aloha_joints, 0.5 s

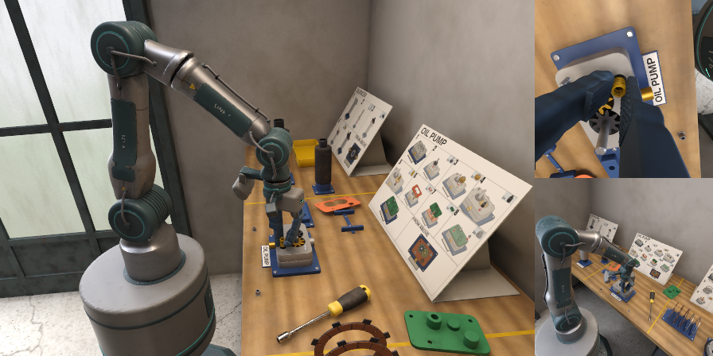R joints 22 4 129 1 47 -71, 375 -138 69, 1 1 -100, -74 67 0, 13. Torso joints 32. Base. Camera 236 -830 569, 15 90 -42, 98 -20 -7
[0.387, 0.063, 2.244, 0.010, 0.829, -1.234, 0.15, 0.032, 0.000, 0.000, 0.000]

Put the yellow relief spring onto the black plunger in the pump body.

[0.386, 0.063, 2.243, 0.010, 0.831, -1.233, 0.31, 0.032, 0.000, 0.000, 0.000]
